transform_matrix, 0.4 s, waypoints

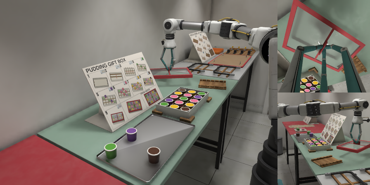R 668 -476 101, 0 0 -100, -87 -48 0, 0, tips 0 -9 199, 4 3 199, -4 4 199. Base. Camera 117 819 482, 49 -79 -37, -86 -52 -4
matrix: 0.484 -0.875 0.004 0.668 -0.875 -0.484 0.001 -0.476 0.001 -0.004 -1.000 0.101; gripper: 0.000; thumb: 0.000 -0.009 0.199; index: 0.004 0.003 0.199; middle: -0.004 0.004 0.199
base: 0.000 0.000 0.000

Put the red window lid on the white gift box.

matrix: 0.664 -0.747 0.003 0.530 -0.747 -0.664 -0.002 -0.393 0.003 -0.001 -1.000 0.114; gripper: 0.026; thumb: 0.000 0.012 0.191; index: -0.020 -0.012 0.186; middle: 0.020 -0.012 0.186
